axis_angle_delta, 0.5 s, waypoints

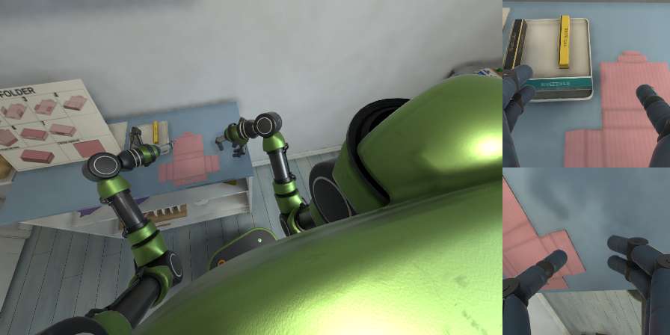R 478 -153 60, 23 29 -93, -57 -73 -37, 41, tips 0 -29 145, 12 29 146, -12 29 146. L 623 87 97, 73 -24 -64, -36 -93 -6, 107, tips 0 62 146, 12 -62 147, -12 -61 147. Base. Camera 88 -32 674, 40 -23 -89, -51 -86 0

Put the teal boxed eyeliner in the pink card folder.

right position: 0.0 0.0 0.0; gripper: 3.4; thumb: 0.0 0.6 0.0; index: 0.0 -0.5 0.0; middle: 0.0 -0.5 0.0
left position: 2.5 2.5 -1.4; rotation: -0.04 0.05 1.00 0.9; gripper: 12.6; thumb: 0.0 1.3 0.0; index: 0.0 -1.2 0.0; middle: 0.0 -1.3 0.0
base: 0.0 0.0 0.0
